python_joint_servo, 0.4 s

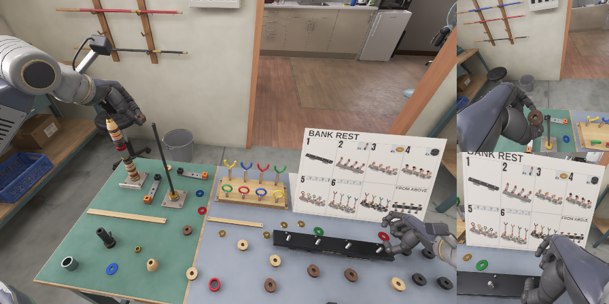R joints 100 70 -104 98 83 -36 20, 449 -380 94, 14 45 -88, 96 -29 0, 27, tips 16 18 107, 16 76 107, 6 44 74, -10 40 66, -21 39 59. L joints 67 85 -55 98 74 -83 60, 537 301 374, 20 -42 -88, -91 -42 0, 16, tips 15 -25 125, 15 -66 125, 6 -45 62, -10 -43 56, -22 -42 51. Torso joints 595. Base. Head 8 42. Camera 115 11 661, 74 10 -67, 13 -99 0
right.servo_j([1.749, 1.223, -1.817, 1.718, 1.454, -0.629, 0.353])
right.gripper.move(0.027)
right.move_thumb(0.016, 0.018, 0.107)
right.move_index(0.016, 0.076, 0.107)
right.move_middle(0.006, 0.044, 0.074)
right.move_ring(-0.010, 0.040, 0.066)
right.move_little(-0.021, 0.039, 0.059)
left.servo_j([1.166, 1.481, -0.953, 1.711, 1.283, -1.446, 1.039])
left.gripper.move(0.016)
left.move_thumb(0.015, -0.025, 0.125)
left.move_index(0.015, -0.066, 0.125)
left.move_middle(0.006, -0.045, 0.062)
left.move_ring(-0.010, -0.043, 0.056)
left.move_little(-0.022, -0.042, 0.051)
torso.move(0.595)
base.move(0.000, 0.000, 0.000)
head.move(0.134, 0.732)

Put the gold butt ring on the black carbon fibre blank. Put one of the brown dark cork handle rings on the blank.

right.servo_j([1.620, 1.143, -1.743, 1.389, 1.606, -0.627, 0.109])
right.move_thumb(0.016, 0.018, 0.106)
right.move_little(-0.022, 0.039, 0.059)
left.servo_j([1.165, 1.482, -0.954, 1.709, 1.283, -1.446, 1.038])
left.gripper.move(0.001)
left.move_thumb(0.016, -0.037, 0.121)
left.move_index(0.017, -0.054, 0.122)
left.move_little(-0.021, -0.041, 0.051)
